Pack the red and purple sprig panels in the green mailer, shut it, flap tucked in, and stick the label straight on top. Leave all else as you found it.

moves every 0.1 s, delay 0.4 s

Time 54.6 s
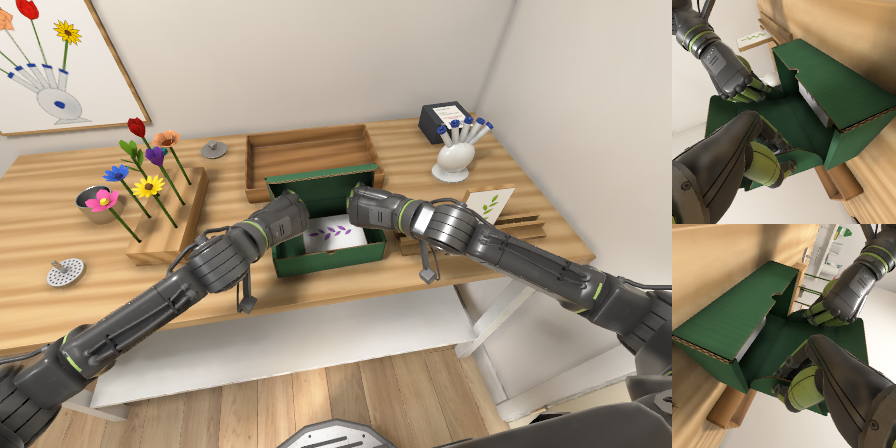C550 R513617364494538592400504492000t516529623i524543623m505540620r490543556l478542551e603598284 L472617355474537589404496474000t517472624i523458623m505461621r490457556l478458551e402607263

R503511497503502500500 L496513498502497501500t502472489i496512494m499504498
R504508498502502500500 L495510499501498501500
R503505499 L495508500
hold
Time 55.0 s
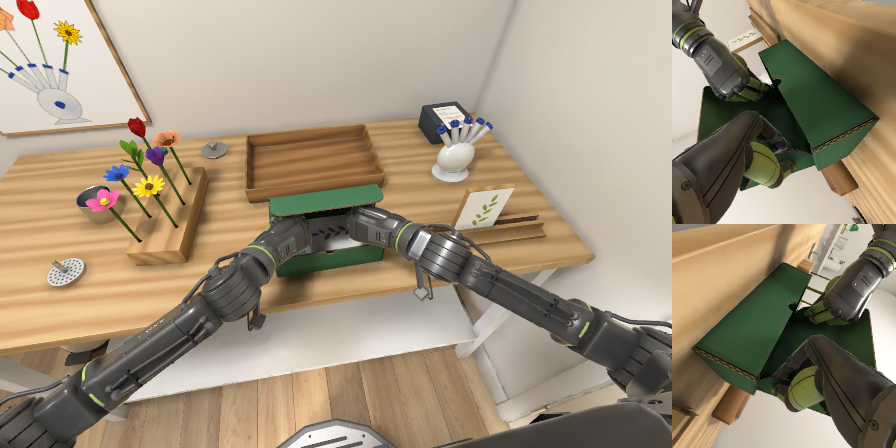C550 R514622362498528596400504497000t516530623i522543623m505541621r490543556l478542551e601607275 L472622352470528591405496469000t516470623i522457623m506460621r490457556l478458551e405614256

L497504502499499500500
hold
Rm499494497
Lt503473490m499507496
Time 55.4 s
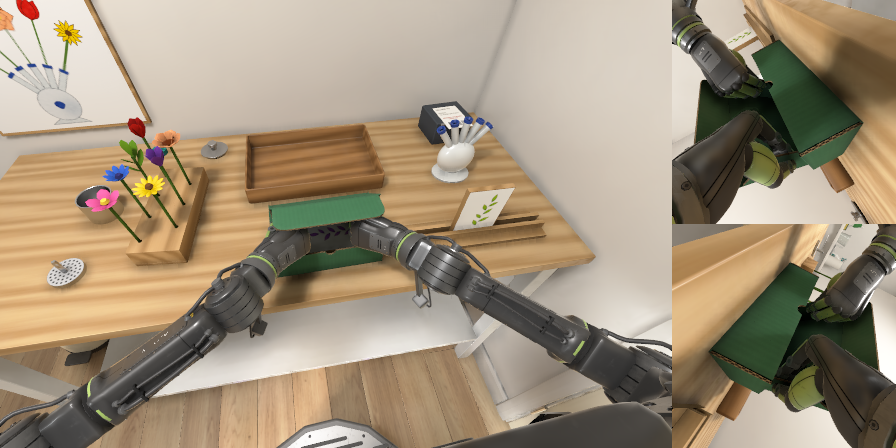C550 R515624362499526596400504498000t515530623i522543623m505542621r490543556l478542551e600609272 L471623352469526591405496469000t515470623i522457623m506459622r490457556l478458551e406615253

Lt502484496i498507497m499504498
L497503501t500499500i500501500m500501500
L496503500t500501500i500498501m501498500
L495503499t500502499i500495501m501495500
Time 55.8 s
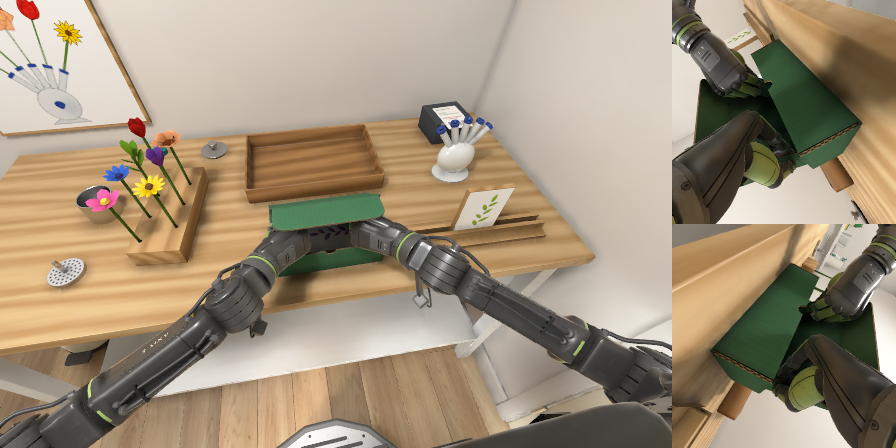C550 R515624362499526596400504498000t515530623i521543623m506542622r490543556l478542551e600609272 L471624352469526591405496468000t515470623i522457623m506459622r490457556l478458551e406615253

L496502494t501506499i501486502m502485501r500501502l500501501
L499500482t501508500i502478503m501479502r500502503l500502504
L501497471t500504501i501486501m500482503r500503504l501503504
L502493461t500497501i501489500r500501506l501501505
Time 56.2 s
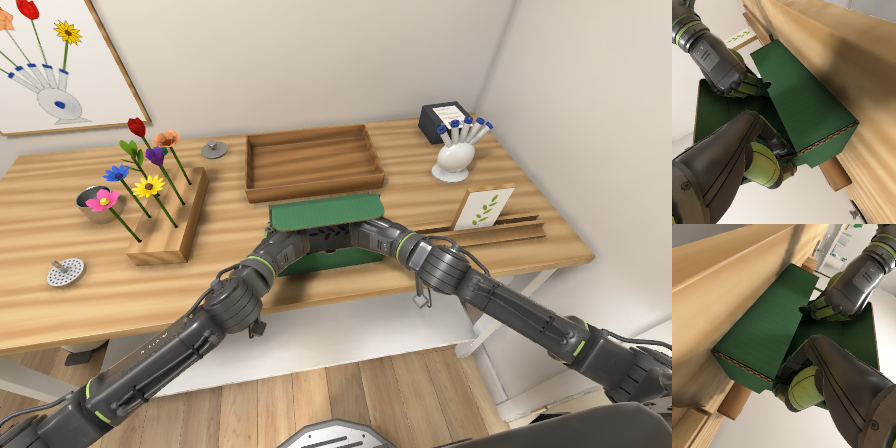C550 R515624362499527596400504498000t515530623i521543623m506542622r490543556l478542551e600609272 L470624352468527591405496468003t514474624i522457623m506457622r490457556l478458551e406615252

L490491462498500499500t500492501m499496501
L468492473494502497500i501496500r500500504l500500503
Rt504527490m499493496 L455493491489503494500
L458491510486504492500r500500502l500500502
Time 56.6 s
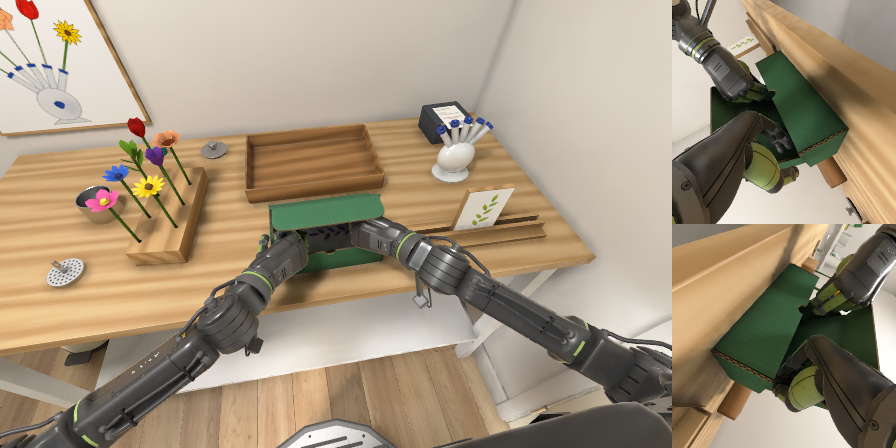C550 R515624361499527596400504498000t515530623i521543623m506542622r490543556l478542551e600609272 L470623338469527591405496468027t515478624i523437625m507435625r490460562l479461556e403617245

L468489526484505492500
R500501500500500500500 L478489536483505491500
L486489539483505491500
L490489538483505491500
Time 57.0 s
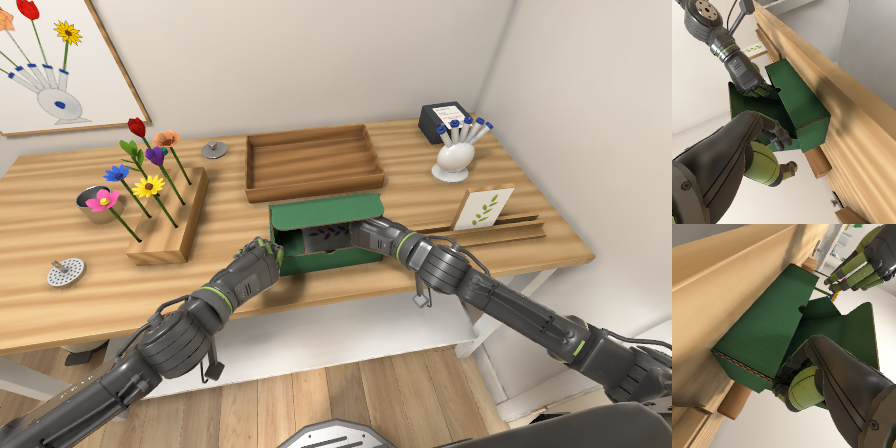C550 R515624362499526596400504498000t515530623i521543623m505542622r490543556l478542551e600609272 L456621335475542587404499473024t515473625i524435625m506435625r490460565l478461559e386604241

L494487535483504491500
L502485531483504490500
L513484526483505490500
L525483520483505490500
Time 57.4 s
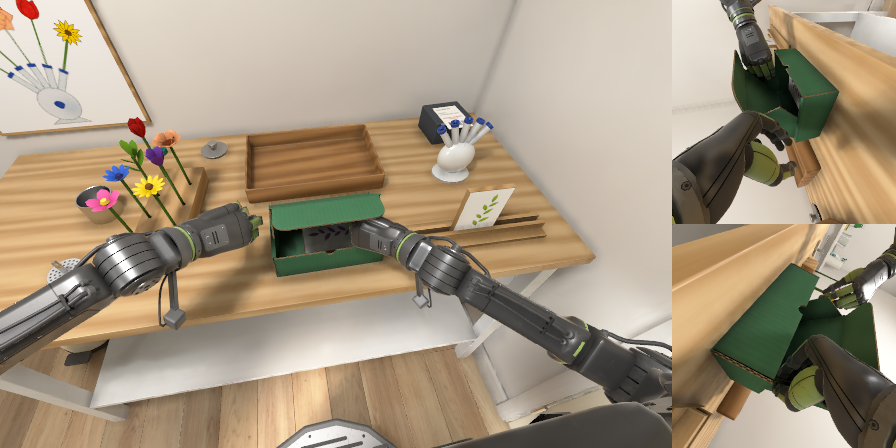C550 R515624361499526597400504498000t515530623i521543623m505542622r490543556l478542551e600609272 L448617352489567573402506480023t515473625i524435625m506434625r490459566l478461559e379584257

L534481515484505490500
L538481512484505491500
Rm500493495 L540483510483505491500
L544487507483505491500
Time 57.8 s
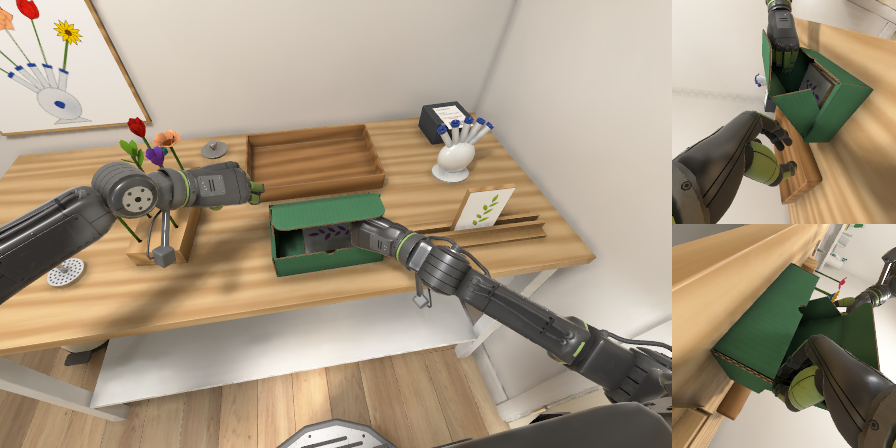C550 R515624361499526597400504498000t515530623i521543623m505542622r490543556l478542551e600609272 L454612362503582557403515483023t515473625i524435625m506434625r490459566l478461559e386575272

L546495503485505491500
L547504496488504493500e533503519
L541511491491503495500e525505512
L525512488495501497500
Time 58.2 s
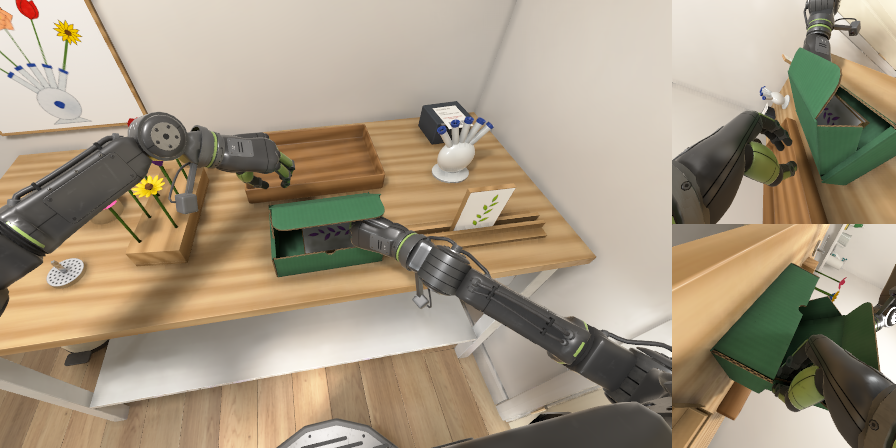C550 R515624361499526597400504498000t515530623i521543623m505542622r490543556l478542551e600609271 L472606366518592534404524486023t515473625i524435625m506434625r490459566l478461559e400573287

L510511489498500498500
L502505493
hold
Lt501500500
